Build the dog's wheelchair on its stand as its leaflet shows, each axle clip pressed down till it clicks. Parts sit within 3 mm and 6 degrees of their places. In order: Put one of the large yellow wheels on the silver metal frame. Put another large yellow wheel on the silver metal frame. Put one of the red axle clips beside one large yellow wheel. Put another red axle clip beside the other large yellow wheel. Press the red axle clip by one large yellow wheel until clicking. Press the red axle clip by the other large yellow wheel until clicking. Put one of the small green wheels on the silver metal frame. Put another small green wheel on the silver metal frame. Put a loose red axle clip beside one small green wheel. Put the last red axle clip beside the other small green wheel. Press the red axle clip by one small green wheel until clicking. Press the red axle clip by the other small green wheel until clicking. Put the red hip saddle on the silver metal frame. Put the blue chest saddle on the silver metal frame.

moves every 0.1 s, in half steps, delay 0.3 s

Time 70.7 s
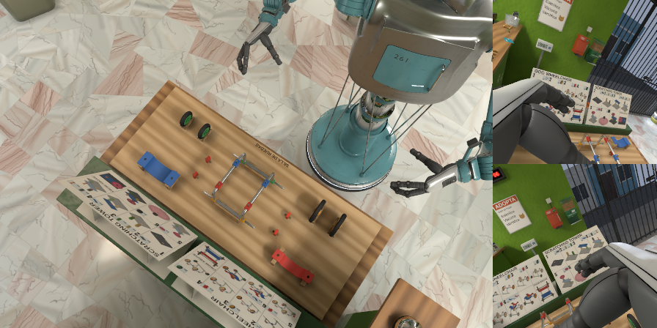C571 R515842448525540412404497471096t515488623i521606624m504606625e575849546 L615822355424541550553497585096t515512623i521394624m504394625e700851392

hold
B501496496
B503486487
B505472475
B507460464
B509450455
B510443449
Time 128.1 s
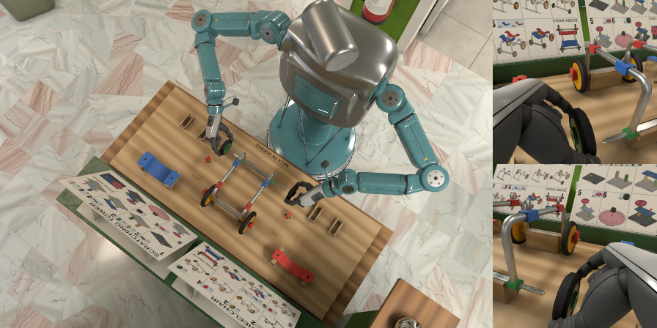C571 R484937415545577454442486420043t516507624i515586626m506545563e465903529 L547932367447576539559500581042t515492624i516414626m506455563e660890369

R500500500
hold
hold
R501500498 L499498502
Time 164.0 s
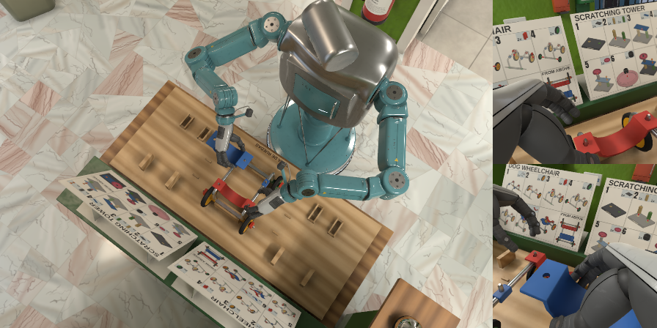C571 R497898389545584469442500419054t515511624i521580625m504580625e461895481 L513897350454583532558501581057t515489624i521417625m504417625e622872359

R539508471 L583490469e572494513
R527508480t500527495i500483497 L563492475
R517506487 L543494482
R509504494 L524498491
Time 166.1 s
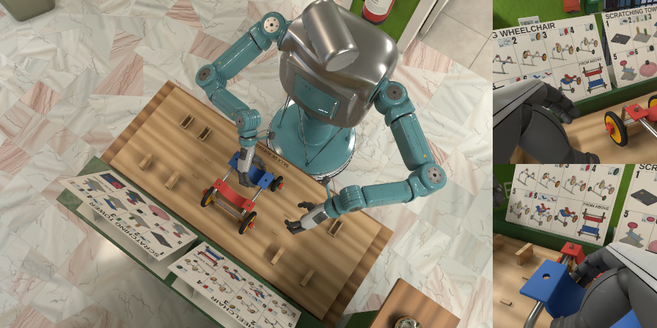C571 R514912376545583468440502420054t514511624i521580625m504580625e471903468 L544893338454583532558500581057t515489624i521417625m504417625e649872362

R499518502
R499518502
R500514500
R502510501
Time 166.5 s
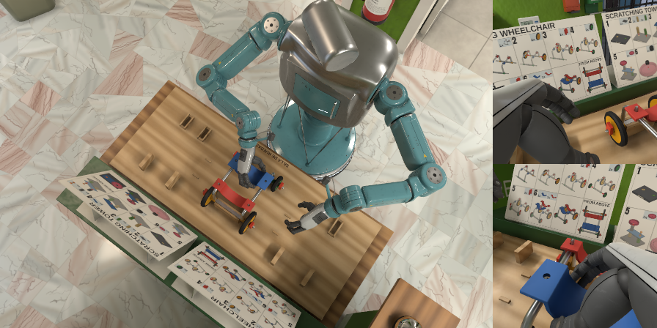C571 R514915376545583468440502420054t514511624i521579625m504580625e471904469 L544893338454583532558500581057t515489624i521417625m504417625e649872362

hold
hold
R500500500
hold
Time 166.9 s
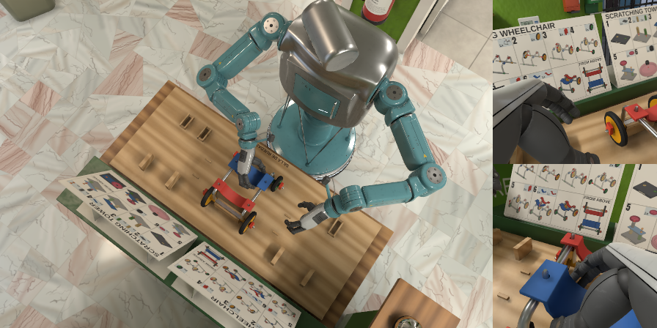C571 R514918376545583468440501420054t514511624i521579625m504580625e471906470 L544893338454583532558500581057t515489624i521417625m504417625e649872362

hold
Rt501514499i500492499m500494499
Rt499500500i500499500m500499500
Rt500499500i500501500m500501500
Rt500499500i500502500m500502500
Rt500499500i500502500m500502500
Rt500498500i500503500m500503500
Rt501493500i500508500m500508500
Ri500509500m500509500
hold
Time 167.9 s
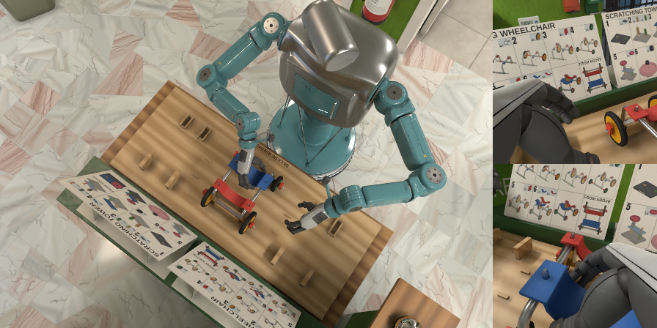C571 R514918376545583468440502420060t514508624i522582625m504582625e471906470 L544893338454583532558500581057t515489624i521417625m504417625e649872362

Rt500499500
R499496502t500498500i499503500m500503500
R495488504
R486474509
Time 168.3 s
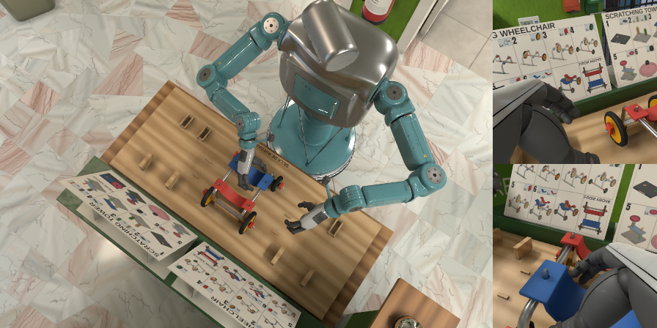C571 R514918376545583468440502420075t515502624i522591625m504591625e471906470 L544893338454583532558500581057t515489624i521417625m504417625e649872362

R477460515i500501500
R467446521
R461436526
R453438530
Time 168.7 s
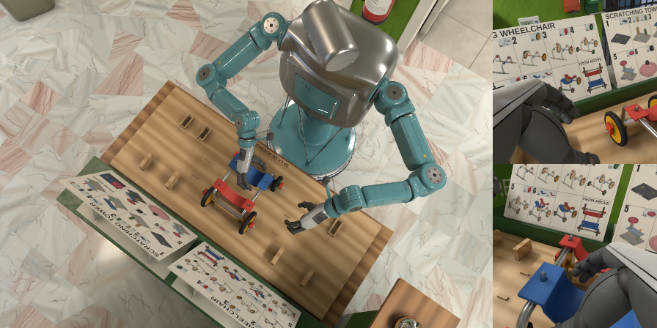C571 R513915377545583468440501420079t515500624i521593625m504594625e470905470 L544893338454583532558500581057t515489624i521417625m504417625e649872362

R442446532e468464536
R426460533
R414472536
R405482537
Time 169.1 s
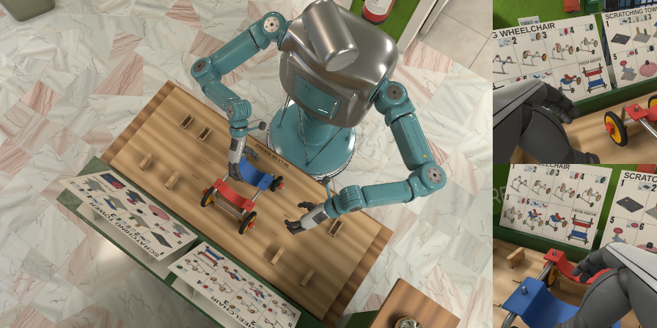C571 R505903382545583468440501420080t515499624i521594625m504594625e466899474 L544893338454583532558500581057t515489624i521417625m504417625e649872362

R401486536
R401488536
R401490536
R405490534
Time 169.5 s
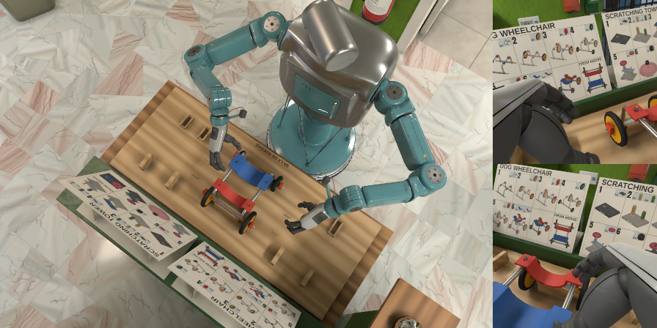C571 R485896391545583468440501420080t515499624i521594625m504594625e458893488 L544893338454583532558500581057t515489624i521417625m504417625e649872362

R416490530
R435492524
R455496517
R476498509
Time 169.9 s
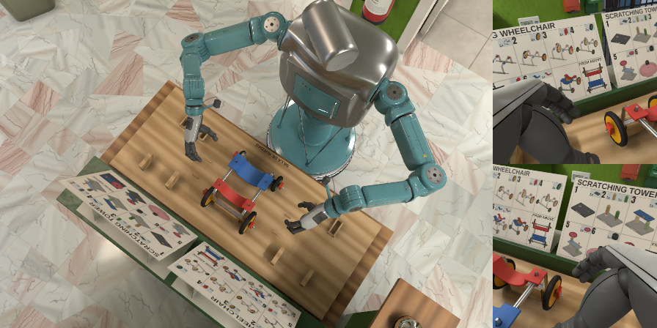C571 R467894397545583468440502420080t515499624i521594625m504594625e457891496 L544893338454583532558500581057t515489624i521417625m504417625e649872362

hold
R499500502
hold
hold
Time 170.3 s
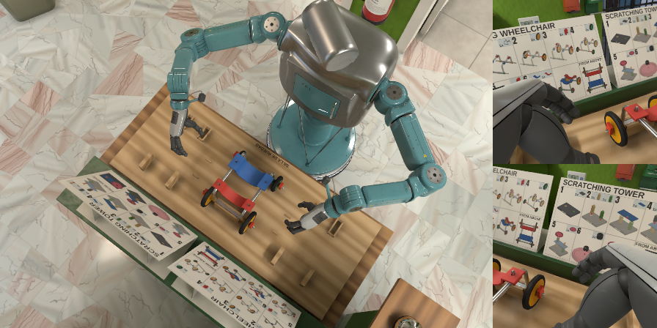C571 R457893401545583468440502420080t515499624i521594625m504594625e456890499 L544893338454583532558500581057t515489624i521417625m504417625e649872362

hold
hold
hold
hold
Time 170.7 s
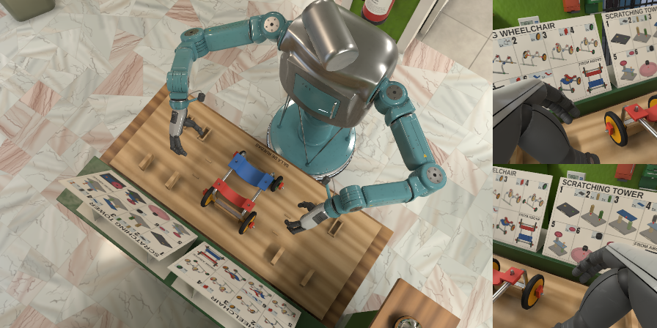C571 R456893401545583468440502420080t515499624i521594625m504594625e456890500 L544893338454583532558500581057t515489624i521417625m504417625e649872362

hold
hold
hold
hold
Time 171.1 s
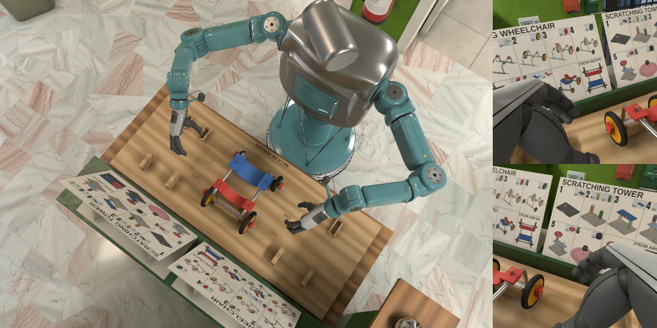C571 R456893401545583468440502420080t515499624i521594625m504594625e456890500 L544893338454583532558500581057t515489624i521417625m504417625e649872362

done
